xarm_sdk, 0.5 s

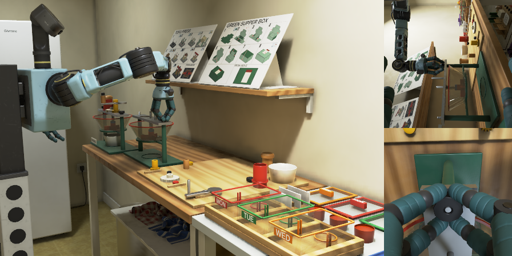R 482 -182 207, 0 0 -100, -99 13 0, 0, tips 19 -8 130, 19 8 130, -19 9 130, -19 -7 130. L 164 236 155, 21 -98 3, 3 -3 -100, 112, tips 19 66 131, 19 -66 131, -19 -66 131, -19 66 131. Base. Camera -420 -1678 448, 57 81 -16, 82 -57 -1
right.set_servo_cartesian([481.6, -182.1, 207.0, -179.8, -0.1, -97.3])
right.set_gripper_position(4)
right.move_thumb(18.7, -8.5, 130.1)
right.move_index(18.6, 8.2, 130.0)
right.move_middle(-18.6, 8.6, 130.2)
right.move_ring(-18.6, -7.4, 129.9)
left.set_servo_cartesian([163.9, 236.3, 154.7, -88.1, 1.4, -167.7])
left.set_gripper_position(850)
left.move_thumb(18.6, 66.1, 131.0)
left.move_index(18.6, -66.1, 131.1)
left.move_middle(-18.6, -66.1, 131.1)
left.move_ring(-18.6, 66.1, 131.0)
base.move(0.0, 0.0, 0.0)

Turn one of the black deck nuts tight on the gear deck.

right.set_servo_cartesian([482.5, -182.9, 206.4, -179.8, -0.1, -167.3])
right.set_gripper_position(19)
right.move_thumb(18.8, -10.0, 131.0)
right.move_index(18.6, 9.1, 130.1)
right.move_middle(-18.6, 9.6, 131.2)
right.move_ring(-18.6, -9.0, 129.8)
left.set_servo_cartesian([164.2, 236.0, 154.8, -88.2, 1.4, -167.7])
